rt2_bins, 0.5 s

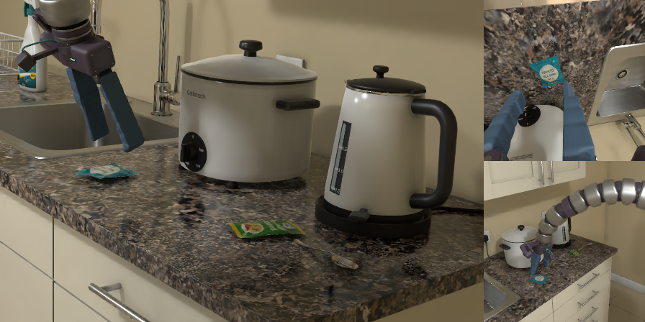R 762 -264 75, 32 -17 -93, 64 76 8, 92. Camera -595 -626 383, 97 8 -24, 9 -99 6

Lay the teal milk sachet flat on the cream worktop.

0 136 131 84 128 128 133 53
